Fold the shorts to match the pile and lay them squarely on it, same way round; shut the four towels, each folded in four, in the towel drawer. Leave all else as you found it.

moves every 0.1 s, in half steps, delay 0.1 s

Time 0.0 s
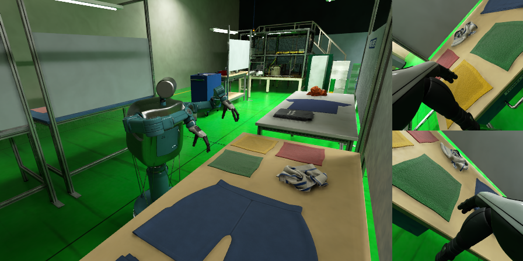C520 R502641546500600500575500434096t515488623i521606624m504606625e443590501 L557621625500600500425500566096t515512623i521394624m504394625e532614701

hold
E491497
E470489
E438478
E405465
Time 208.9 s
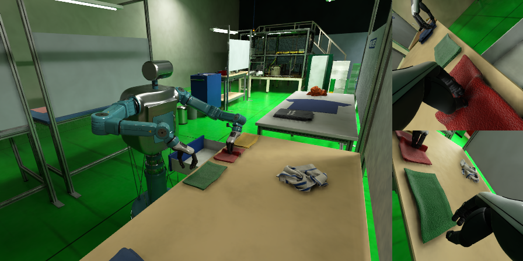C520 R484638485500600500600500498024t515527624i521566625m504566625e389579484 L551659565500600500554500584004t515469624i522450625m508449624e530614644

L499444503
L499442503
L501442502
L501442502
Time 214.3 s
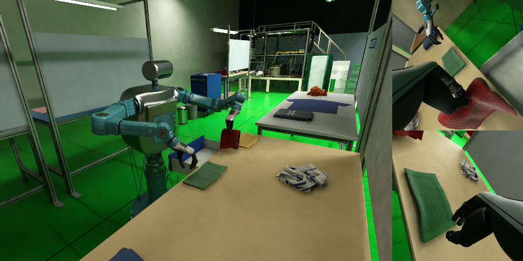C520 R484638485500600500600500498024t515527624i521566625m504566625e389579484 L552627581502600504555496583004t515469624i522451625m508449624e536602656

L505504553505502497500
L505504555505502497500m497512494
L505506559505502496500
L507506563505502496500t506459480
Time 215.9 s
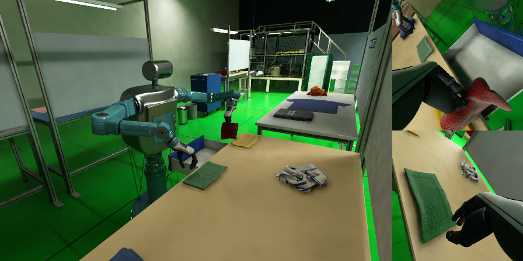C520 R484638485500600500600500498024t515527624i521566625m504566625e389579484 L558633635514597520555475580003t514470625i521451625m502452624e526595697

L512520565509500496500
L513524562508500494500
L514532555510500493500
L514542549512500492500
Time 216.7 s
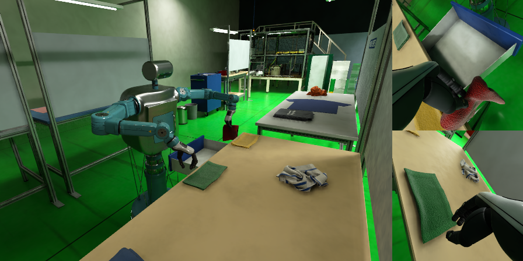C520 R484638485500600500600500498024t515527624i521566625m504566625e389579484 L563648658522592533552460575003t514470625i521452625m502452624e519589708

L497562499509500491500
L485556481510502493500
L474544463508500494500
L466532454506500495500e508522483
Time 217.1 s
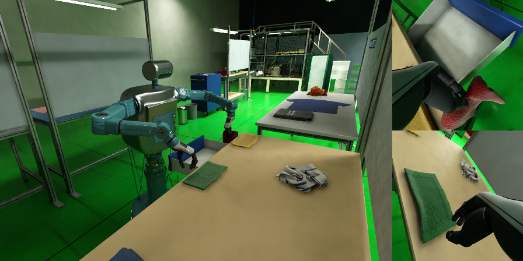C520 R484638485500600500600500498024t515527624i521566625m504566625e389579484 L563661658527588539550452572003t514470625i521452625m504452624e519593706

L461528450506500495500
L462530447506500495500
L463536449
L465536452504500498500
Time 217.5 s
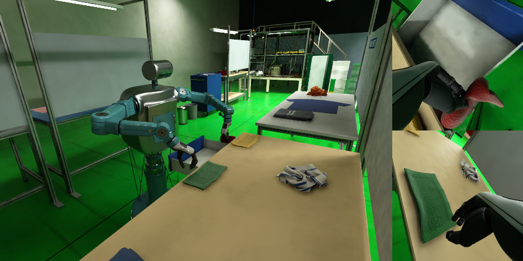C520 R484638485500600500600500498024t515527624i521566625m504566625e389579484 L556667648530585544548447570003t514470625i521452625m504452624e521599702

L466538454503500497500
L467540452503500497500
L467538453504500498500
L469538457504500498500
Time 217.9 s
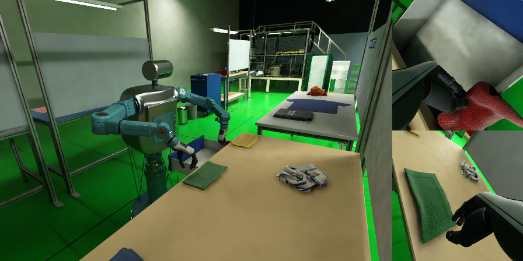C520 R484638485500600500600500498024t515527624i521566625m504566625e389579484 L549676638532583545547445569003t514470625i521452625m504452624e522608695

L470536459
L471534461502500499500
L474532463
L476532467501502497500
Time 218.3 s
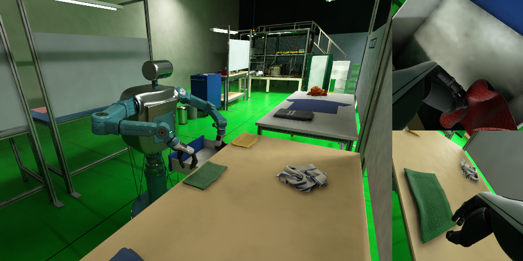C520 R484638485500600500600500498024t515527624i521566625m504566625e389579484 L542683629532582547546443568003t514470625i521452625m504452624e522616688

L477530469
L479526470502500499500
L480522472
L481518473
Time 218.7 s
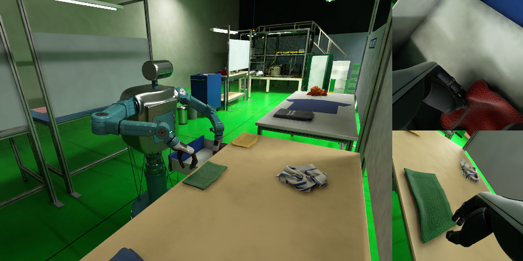C520 R484638485500600500600500498024t515527624i521566625m504566625e389579484 L537689623533581548546442567003t514470625i521452625m504452624e521622682

L482516475
L485516476
L486514480
L488510484
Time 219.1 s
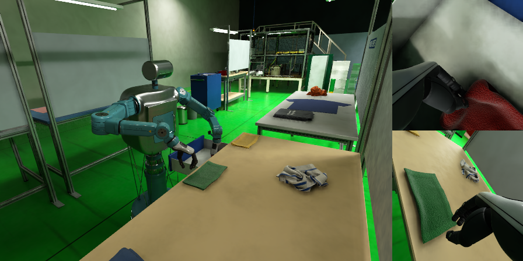C520 R484638485500600500600500498024t515527624i521566625m504566625e389579484 L534693617533581548546442567003t514470625i521452625m504452624e520626677

L492506488
hold
L500500500
hold
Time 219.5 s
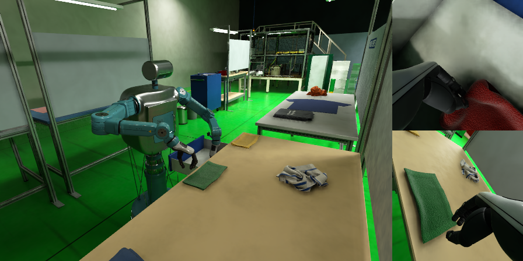C520 R484638485500600500600500498024t515527624i521566625m504566625e389579484 L532695615533581548546442567003t514470625i521452625m504452624e520627674

Lt506456480
Lt504466487i498516492m501504497
Lt502487496i500495500m500491500
Lt501502499i500483500m500487500
Lt501505499m500484501
Li500485499m500486501
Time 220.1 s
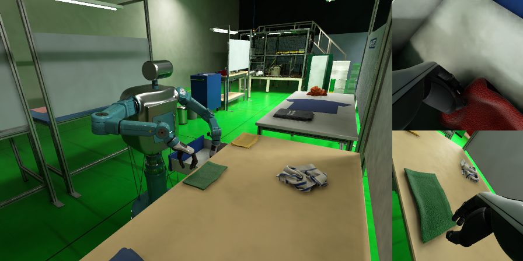C520 R484638485500600500600500498024t515527624i521566625m504566625e389579484 L532695615533581548546442567017t515470624i521438625m504439625e520627675

Li500493500m500492501
Lt500501500i500498500m500499500
Li500502500
hold
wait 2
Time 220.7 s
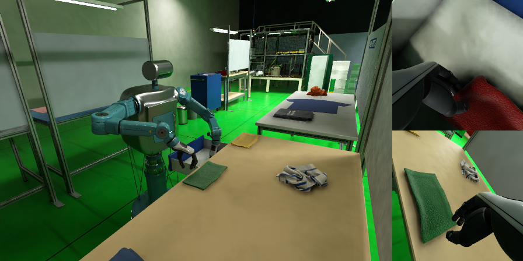C520 R484638485500600500600500498024t515527624i521566625m504566625e389579484 L532695615533581548546442567026t515474624i521433625m504433625e520627674

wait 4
L495490494
L490480487498500501500
L485468481496500502500
L485462481495500503500
L490456487492500506500
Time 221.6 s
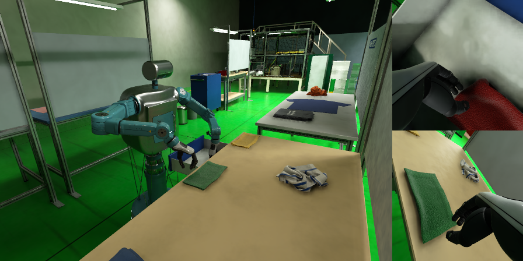C520 R484638485500600500600500498024t515527624i521566625m504566625e389579484 L530690612533582547547443568026t515474624i521433625m504433625e520626674

L497456497489500509500
L497458503485500511500
L497460503484500512500
L498460505484500512500
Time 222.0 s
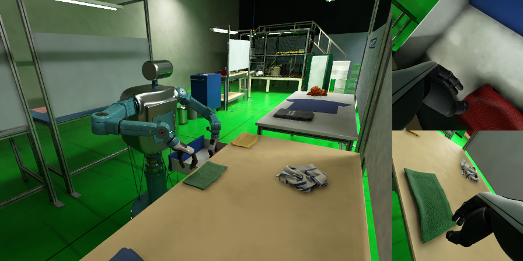C520 R484638485500600500600500498024t515527624i521566625m504566625e389579484 L529682611528587540550451572026t515474624i521433625m504433625e521624677

L496460506485500511500
L496468506488500508500
L496478506492500506500
L499488503495500504500
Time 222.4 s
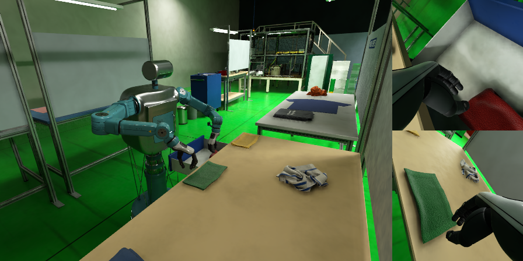C520 R484638485500600500600500498024t515527624i521566625m504566625e389579484 L528674611521593530553463576026t515474624i521433625m504433625e522619683

L500496500
hold
hold
R503500503500494500500t500494500i500506500m500506500 L501484502498500501500t500506500i500493500m500494500
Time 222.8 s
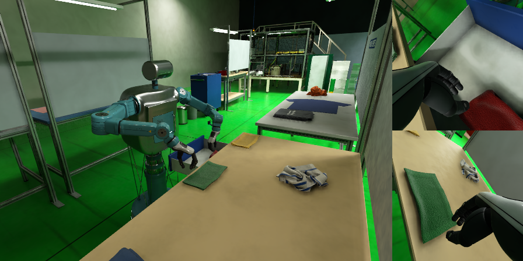C520 R484638485500600500600500498024t515527624i521566625m504566625e389579484 L527673612520594528553466577026t515474624i521433625m504433625e522619685

R507500506500486500500t500489500i500512500m500512500 L504466505495500503500t500512500i500488500m500488500
R510500507500480500500t500488500i500512500m500512500 L508450507494500505500
R513502509500478500500 L509440509494500505500
R517504512500474500500 L515430513492500506500
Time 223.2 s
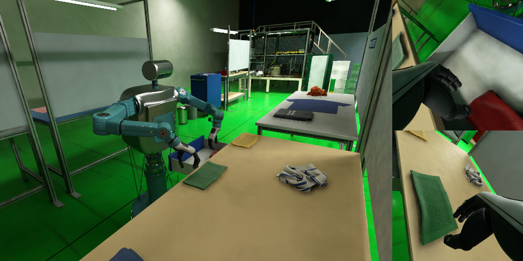C520 R485638486500600500600500509046t515517624i521577625m504577625e390579484 L528665613517595525554470578047t515484624i521422625m504422625e523616687

R520506515500470500500 L522424519488500508500
R521506517500468500500 L534430526485500507500
R522506519500468500500 L548440533483500506500
R522508519500468500500 L562454535482500504500
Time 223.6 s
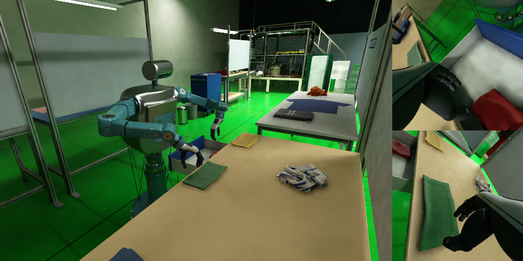C520 R489639489500600500595500530050t515515624i521579625m504579625e396581484 L534650617513598516555480581049t515485624i521421625m504421625e524608693

R524510520500468500500 L571468531483502501500
R525512521500466500500 L578478526486502498500e500478513
R525512521500466500500 L582482524488500497500
R525514521500468500500 L582484524488500499500
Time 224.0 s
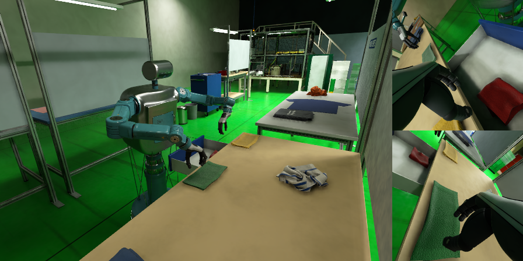C520 R495641493500600500585500552050t515515624i521579625m504579625e404584485 L549643623513599504556490582049t515486624i521421625m504421625e523601699

R526514523500468500500 L583488521488502499500
R527520525500468500500e551510514 L584492519490502498500
R529522524500470500500 L582494520492500497500
R526526523499472498500 L574496517493500499500
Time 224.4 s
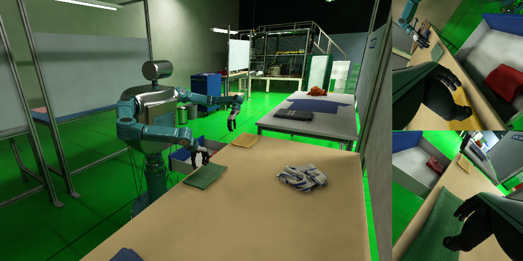C520 R500645498500600500571500571050t515515624i521579625m504579625e414587487 L566641627513599495557496582049t515486624i521421625m504421625e525602695

R523530520500476500500 L564498515493500499500
R519528518500480500500 L552500511
R516522515500486500500 L539500508497500499500
R508512507500492500500 L520500506
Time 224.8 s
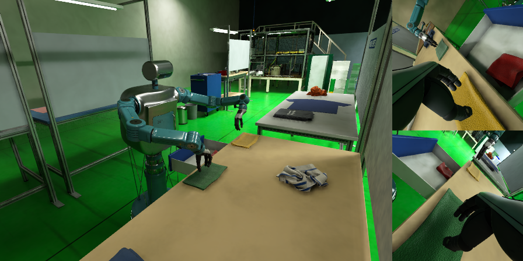C520 R505650502500600500558500581050t515515624i521579625m504579625e424591492 L579640630514599491557500582049t515486624i521421625m504421625e529603687

R503504501
hold
L500500500
hold
hold
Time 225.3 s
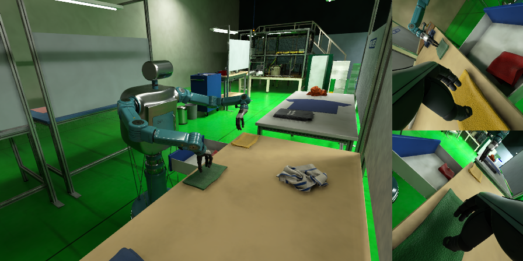C520 R505651503500600500556500583050t515515624i521579625m504579625e426592493 L581640630514599490557500582049t515486624i521421625m504421625e530602685

R500516500
R500530500497500499500
R498538501
R498534501
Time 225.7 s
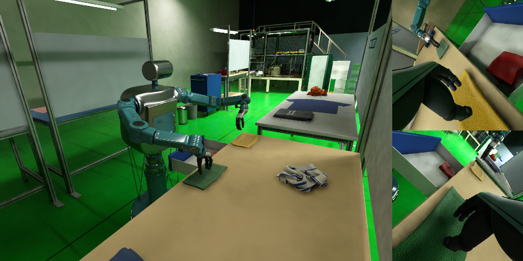C520 R505655503500600499556500583050t515515624i521579625m504579625e426594493 L581640630514599490557500582049t515486624i521421625m504421625e530602685

R500522500
hold
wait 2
R500502500
R500506500
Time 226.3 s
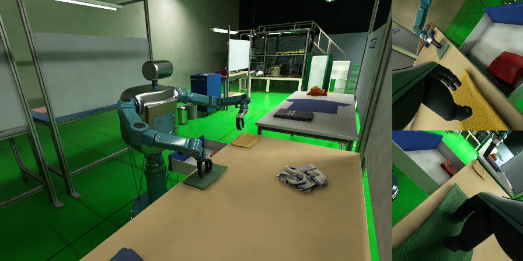C520 R505659503500600499556501583050t515515624i521579625m504579625e427596494 L581640630514599490557500582049t515486624i521421625m504421625e530602685

R500508500
R500510500503500501500
R500512500
R500512500
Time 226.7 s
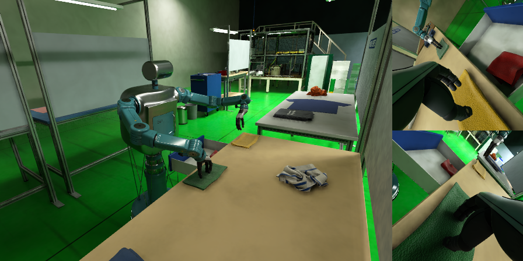C520 R505661503500600500556500583050t515515624i521579625m504579625e427597495 L581640630514599490557500582049t515486624i521421625m504421625e530602685

R500498500
Ri500501500
Rm500501500
hold
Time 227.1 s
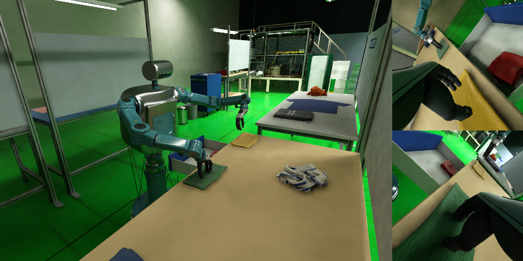C520 R505660503500600500556500583050t515514624i521579625m504579625e427597495 L581640630514599490557500582049t515486624i521421625m504421625e530602685

Ri500501500
hold
R500502500t500500501m500501501
R500504500
R500506500
R500506500
R500506500
R500508500
hold
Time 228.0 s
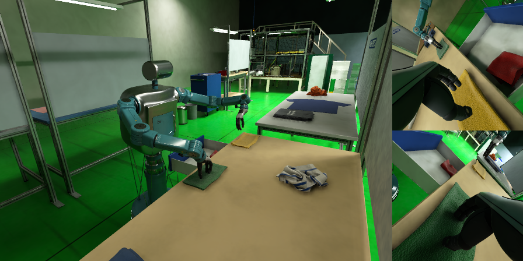C520 R505661503500600500556500583050t515514625i521579625m504579625e427597495 L581640630514599490557500582049t515486624i521421625m504421625e530602685

Rt500500499
Rm500502500
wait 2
Rt500505500i500496500m500496500
Ri500495500
Rm500495500
Rt500504500i500495500m500495500
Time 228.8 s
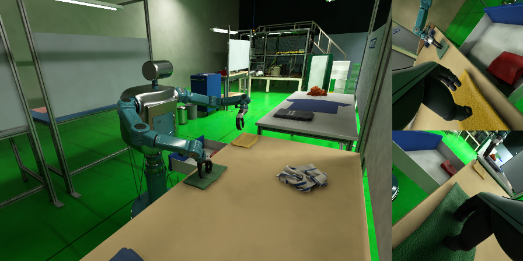C520 R506661503500600500556500583046t515516624i521577625m504577625e428597495 L581640630514599490557500582049t515486624i521421625m504421625e530602685

R497508499t500504500i500495500
Rt500504500i500495500m500496500
Rt500504500i500495500m500496500
R499508498t500504500i500495500m500496500
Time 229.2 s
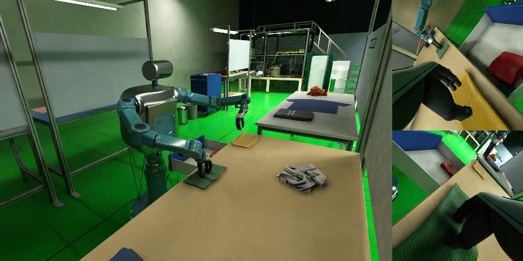C520 R506661503500600500556499583037t515519624i521571625m504571625e427598495 L581640630514599490557500582049t515486624i521421625m504421625e530602685

Rt500505500i500495500m500496500
Ri500495500m500496501
Rt500505500i500494500m500496501
Rt500505500i500494500m500496500
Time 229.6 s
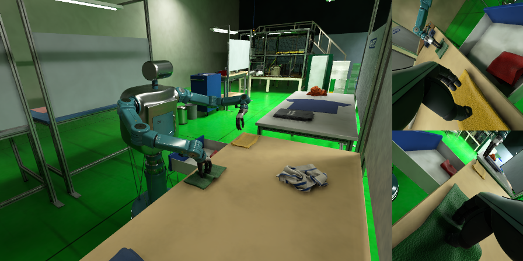C520 R506661503500600500556500583030t515522624i521567626m504567625e428598495 L581640631514599490557500582049t515486624i521421625m504421625e530602685

Rt500505500i500494500m500495500
Rt500506500i500494500m500495500
Rt500506500i500493500
Rt500506499i500493499m500495500
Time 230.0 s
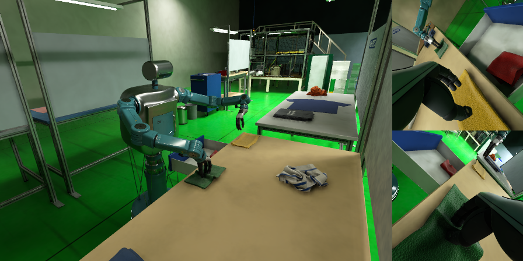C520 R506661503500600500556500583020t515526625i521561626m504562625e428597495 L581640631514599490557500582049t515486624i521421625m504421625e530602685

Rt500507499i500492499m500495500
Rt500505499i500492499m500495500
R497508499t500502500i500498499m500495500
Rm500494500
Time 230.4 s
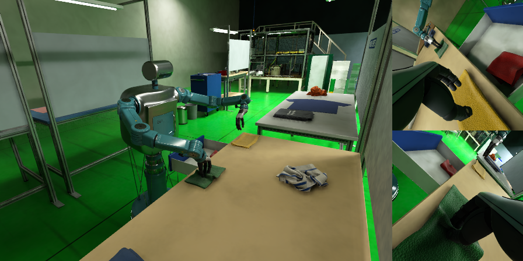C520 R506661503500600500556499583013t515528625i522556627m504557626e428597495 L581640631514599490557500582049t515486624i521421625m504421625e530602685

Rm500494499
Rt501507499i499496499m500498499
Rt502522493i499487495m500494496
Rt504535486i498478490m501489494
